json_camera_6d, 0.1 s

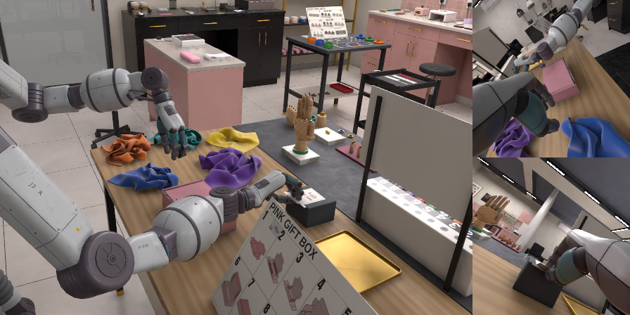R 174 122 1369, 68 42 60, 58 -81 -9, 0, tips 22 49 154, 30 68 155, 6 68 155. L -222 -20 1513, -3 90 44, -66 -35 67, 32, tips 21 -32 153, 30 -84 154, 6 -84 154. Base. Camera 794, 3 -90 -44
{"right": {"position": [0.174, 0.122, 1.369], "rotation": [-0.447, -0.406, 0.797, 0.581, -0.809, -0.086], "gripper": 0.000, "thumb": [0.022, 0.049, 0.154], "index": [0.030, 0.068, 0.155], "middle": [0.006, 0.068, 0.155]}, "left": {"position": [-0.222, -0.020, 1.513], "rotation": [-0.751, 0.272, -0.601, -0.660, -0.345, 0.668], "gripper": 0.032, "thumb": [0.021, -0.032, 0.153], "index": [0.030, -0.084, 0.154], "middle": [0.006, -0.084, 0.154]}, "base": [0.000, 0.000, 0.000]}

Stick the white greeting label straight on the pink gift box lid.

{"right": {"position": [0.172, 0.113, 1.363], "rotation": [-0.447, -0.406, 0.797, 0.582, -0.808, -0.086], "gripper": 0.000, "thumb": [0.023, 0.064, 0.149], "index": [0.030, 0.061, 0.152], "middle": [0.006, 0.062, 0.153]}, "left": {"position": [-0.222, -0.020, 1.513], "rotation": [-0.751, 0.273, -0.601, -0.660, -0.345, 0.668], "gripper": 0.032, "thumb": [0.022, -0.032, 0.153], "index": [0.030, -0.084, 0.154], "middle": [0.006, -0.084, 0.154]}, "base": [0.000, 0.000, 0.000]}
